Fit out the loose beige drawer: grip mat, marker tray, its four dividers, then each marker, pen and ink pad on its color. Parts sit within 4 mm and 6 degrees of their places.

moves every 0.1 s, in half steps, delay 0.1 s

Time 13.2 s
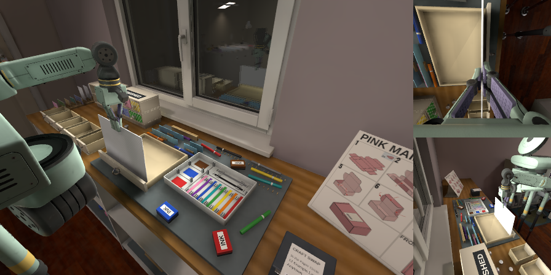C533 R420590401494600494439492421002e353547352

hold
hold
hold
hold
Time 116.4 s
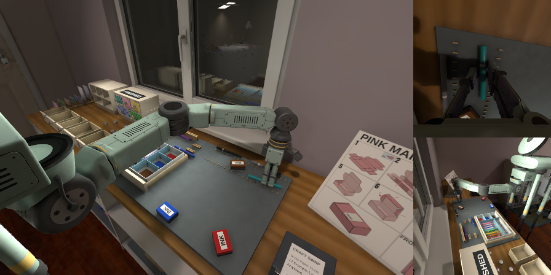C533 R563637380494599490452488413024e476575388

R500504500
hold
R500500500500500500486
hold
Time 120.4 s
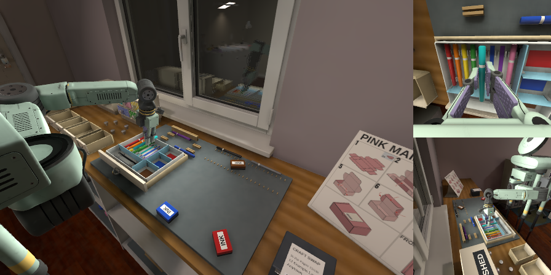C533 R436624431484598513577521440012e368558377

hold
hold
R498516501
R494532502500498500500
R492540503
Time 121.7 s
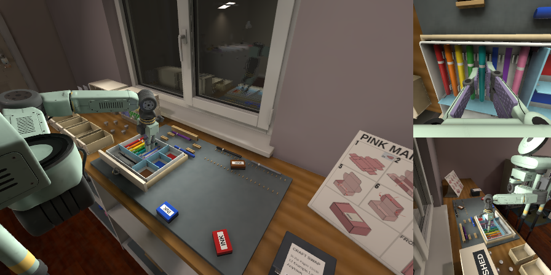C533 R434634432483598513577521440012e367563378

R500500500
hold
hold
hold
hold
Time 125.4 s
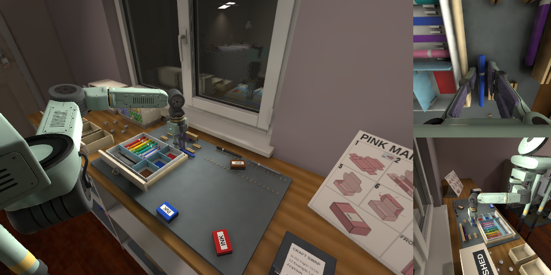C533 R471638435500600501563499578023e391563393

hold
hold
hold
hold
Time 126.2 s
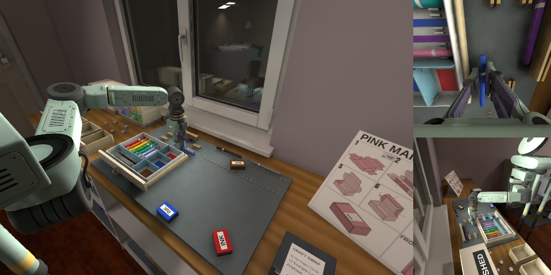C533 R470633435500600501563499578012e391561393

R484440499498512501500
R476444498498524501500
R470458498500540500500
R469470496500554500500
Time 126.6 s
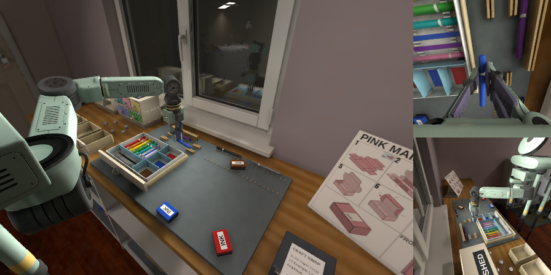C533 R467622434500600500572500570012e389557391

R465482497500560500500
R463488498498560501500
R462494497500560500500e470518488
R461498495500560500500
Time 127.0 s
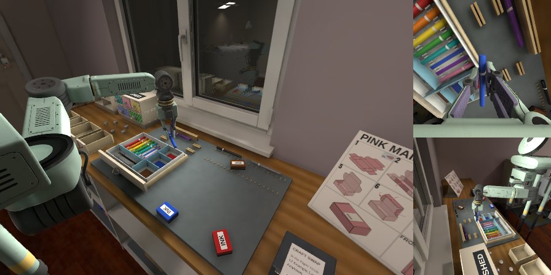C533 R458618434500600500596500528012e381558387

R462504497500558500500
R462506497498560501500
R462510497498560501500
R463512498500562500500
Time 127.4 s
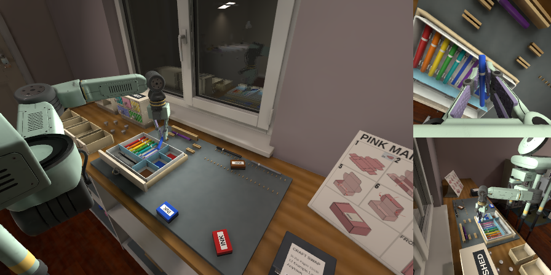C533 R452619433500600500600500491012e376561384

R463512498500562500500
R465514497500558500500
R466516496500550500500
R470516498500540500500
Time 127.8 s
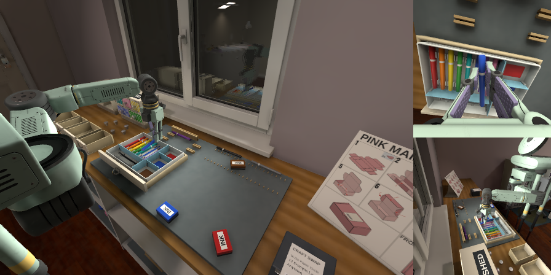C533 R444622432501600500587499450012e370564381

R483510498500524500500
hold
hold
hold
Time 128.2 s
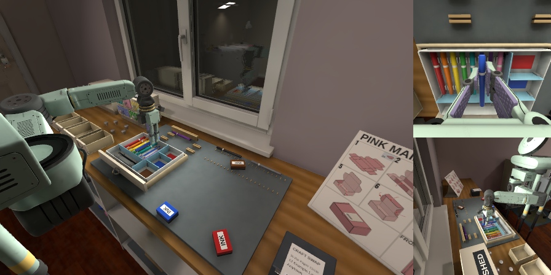C533 R441624432501600500579499438012e367566379

R500520500500500503500
R499540498500498503500
R500544500
R500534500
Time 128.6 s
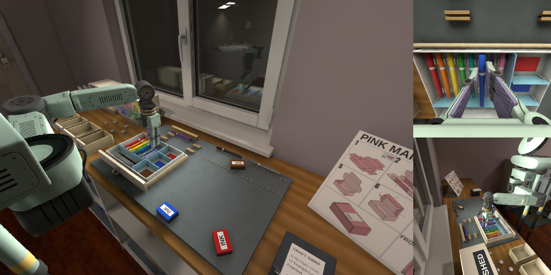C533 R441629432499600500579500439012e368568379

R500522500
R500514500
R500504500
R500500500500500500510
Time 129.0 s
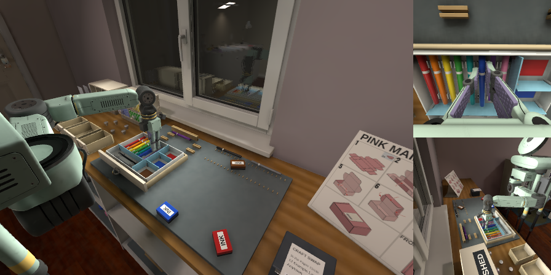C533 R441633432499600500579500439012e367570380

R500500500500500500503
hold
hold
hold
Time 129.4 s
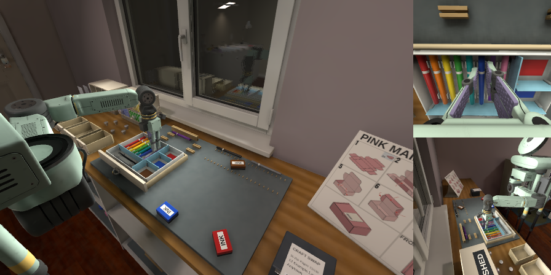C533 R441633432499600500579500439015e367570379

hold
R500480500
R501460502
R509452511500494500500
R519458521500486500484
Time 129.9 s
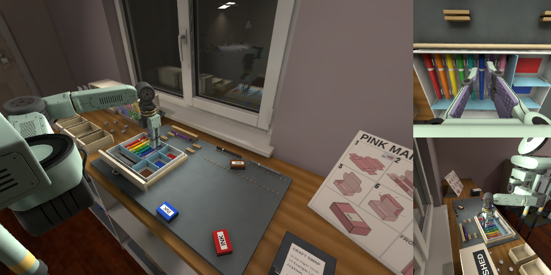C533 R441628432499600500580500439016e368568379

R527470532500466500500
R533482540500448500500
R536492543500438500500
R536498543500438500500
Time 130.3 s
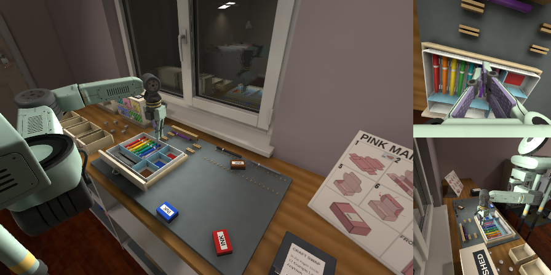C533 R447622439500600499593500464000e374564384

R536500543500438500500
R539502543500438500500
R539502543503438500500e549502528
R539504543503436500500
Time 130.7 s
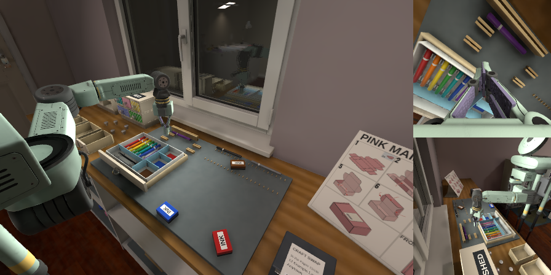C533 R455623448500600499600500509000e385563390

R535506542502436499500
R536506543502436499500
R536506543501438502500
R536506543501440502500
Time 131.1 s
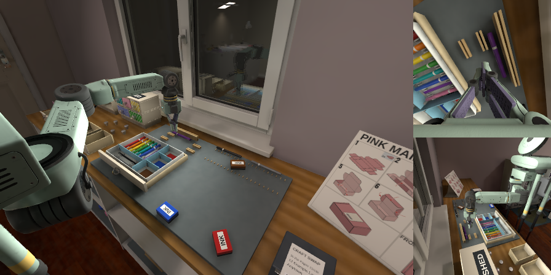C533 R462624457500600499585500553000e395564395

R532506538502448499500
R527504532502460499500
R516502518501478502500
R506500505501492502500
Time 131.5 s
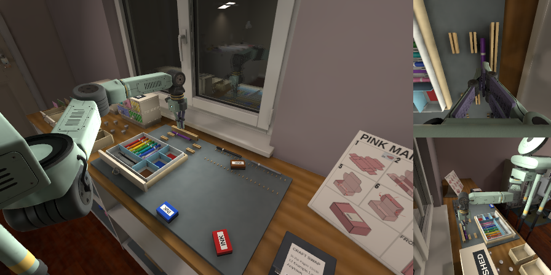C533 R469625465500600499561501579000e408565399

hold
R498498501
hold
R500504500
R499522498502502499500
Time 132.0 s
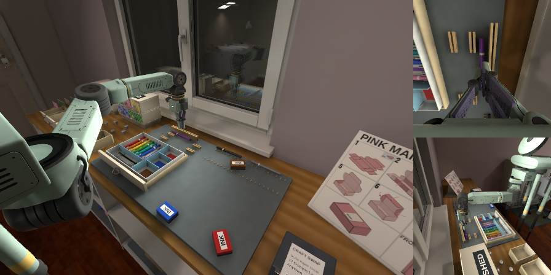C533 R469625465500600500561501579000e408565399

R499540498
R500548500
R500546500
R500530500
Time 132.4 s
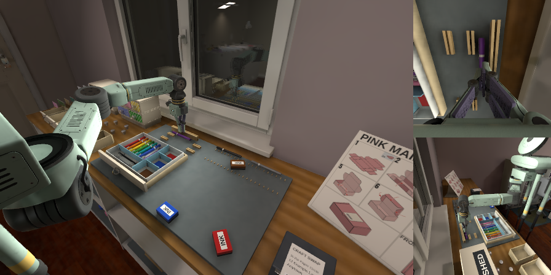C533 R469631465500600500562500579000e407568399

R499516498
R496504495
R493504491
R491504489
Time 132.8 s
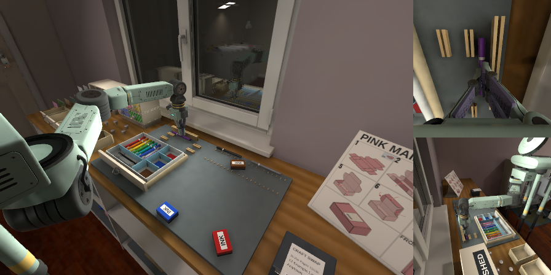C533 R468635464500600500562500579000e405569399

R493502491
R496494495505500496500
R498484497509500493523
R498474497513500490500
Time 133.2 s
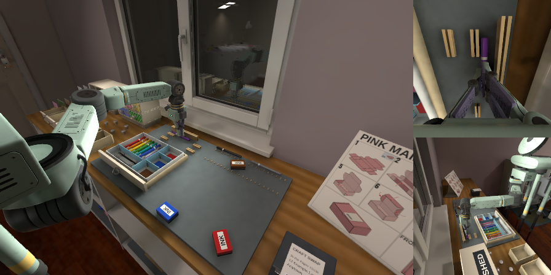C533 R467635463502600503562497579000e401568398

R498474497513502490500
R499484498507500492500
R500494500502500496500
hold
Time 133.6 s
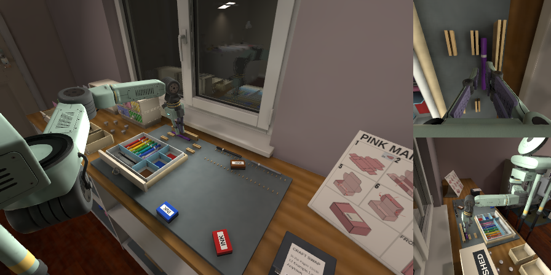C533 R467630462507599510561488578017e395567396

hold
hold
hold
R500512500511498494495
R501522502519498488500
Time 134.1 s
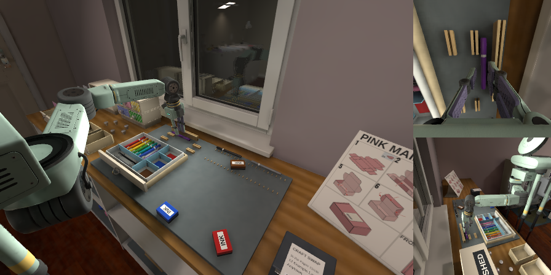C533 R467630463508599510561487578023e395567396

R501530504514498489500
R504530505
R505522504
R502512503
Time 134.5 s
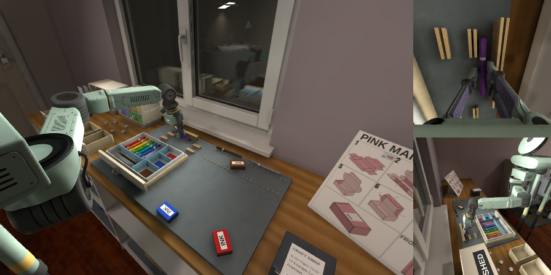C533 R467637463514597518559477577018e390570394

hold
R500502500
R500502500500500500492
hold
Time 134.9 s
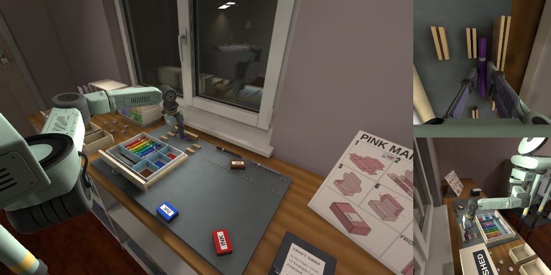C533 R468637463514597518559477577017e390571394

hold
hold
R500502500500500500495
hold
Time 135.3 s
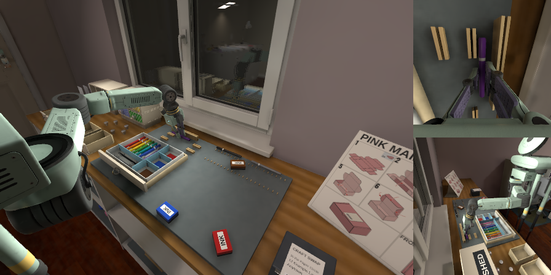C533 R468637464514597518559477577013e390571394

hold
hold
R500490500
R499476498
R494458489500502500500
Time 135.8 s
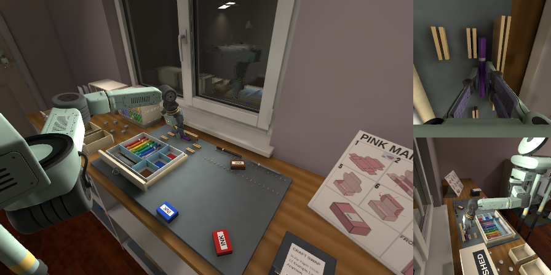C533 R468636463514597518559477577013e390569394

R487448480498508501500
R477452467497530502500
R471462456494550505500
R468474449493562508500
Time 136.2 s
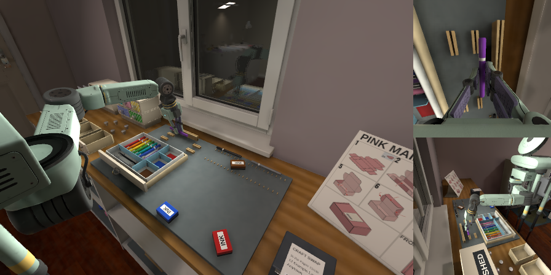C533 R464626458515598515570479568013e384565391

R467480447495566509500e468502482
R466486446495566509500
R463490443495566509500
R463492443497566510500
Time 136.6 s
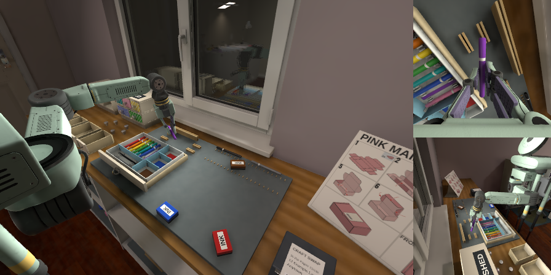C533 R457622447514599505595486529013e378565386

R463496443497564510500
R462498444499566511500
R462500444500566510500
R462504444502566509500
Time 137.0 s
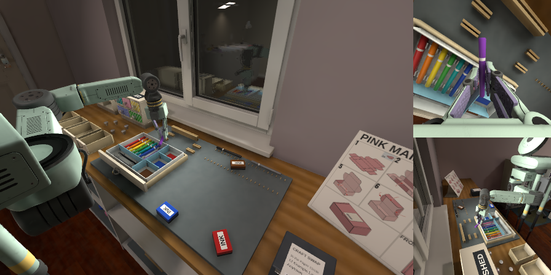C533 R449622435507600499598493483013e371564381

R463506445502562509500
R469510453502552509500
R474510460502542506500
R484508477501522502500
